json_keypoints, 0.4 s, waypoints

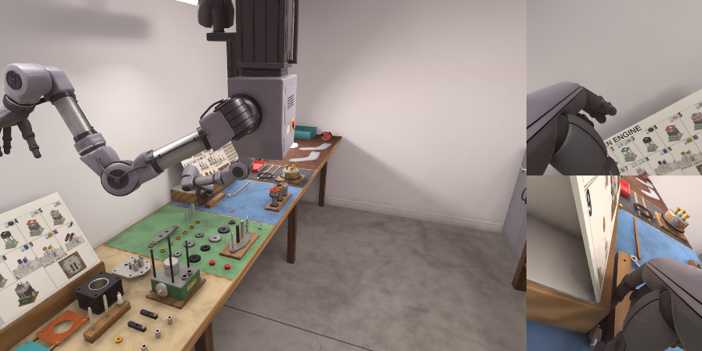R 456 -426 862, 8 -2 -100, -41 -91 -1, 24, tips 15 20 125, 23 75 126, 5 43 74, -11 40 66, -27 37 59. L 592 424 1370, 0 0 -100, -100 0 0, 96, tips 15 12 123, 26 -105 124, 5 -106 125, -16 -106 122, -40 -102 103. Base. Camera -260 1089 1618, 22 -91 -35, -97 -24 0
{"right": {"points": [447.2, -424.1, 981.5, 465.5, -406.1, 862.2, 447.3, -446.7, 861.6], "thumb": [15.2, 19.5, 124.8], "index": [23.0, 74.6, 125.9], "middle": [5.0, 43.3, 74.2], "ring": [-11.3, 39.9, 65.9], "little": [-27.0, 37.2, 59.3]}, "left": {"points": [592.4, 424.4, 1489.9, 534.4, 424.5, 1369.9, 650.4, 424.5, 1369.9], "thumb": [15.0, 12.0, 123.1], "index": [25.9, -105.4, 124.4], "middle": [5.0, -106.2, 125.3], "ring": [-16.1, -106.3, 121.7], "little": [-39.7, -102.0, 103.2]}, "base": [0.0, 0.0, 0.000]}

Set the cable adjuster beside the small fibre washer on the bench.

{"right": {"points": [447.3, -423.5, 976.3, 465.7, -406.6, 857.1, 448.6, -444.7, 856.4], "thumb": [15.2, 20.9, 124.8], "index": [23.0, 71.6, 125.9], "middle": [5.0, 43.2, 74.1], "ring": [-11.5, 40.5, 65.3], "little": [-27.2, 37.2, 59.4]}, "left": {"points": [592.5, 424.5, 1490.0, 534.5, 424.5, 1370.0, 650.5, 424.5, 1370.0]}, "base": [-0.1, 0.0, 0.000]}
